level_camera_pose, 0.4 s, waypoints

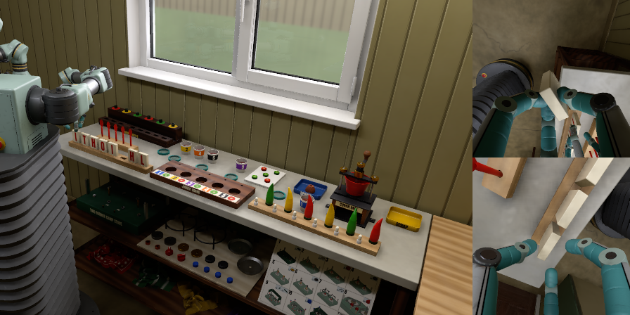R -723 706 1752, 0 100 0, -50 0 -87, 43, tips 0 -30 147, 26 15 147, -25 15 147. L -945 603 1762, 0 100 0, -11 0 99, 7, tips 0 16 146, 6 -7 142, -4 -7 143. Base. Camera 809, 3 42 91, 100 -7 0
R319676688500600500450500413043t500500500i500500500m500500500 L264651691500600500489500599007t500500500i500500500m500500500 B500500500

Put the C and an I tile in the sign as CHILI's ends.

R320679688500600500451500413032t500506500i495497500m505497500 L264651691500600500489500599033t500466476i470521469m530523466
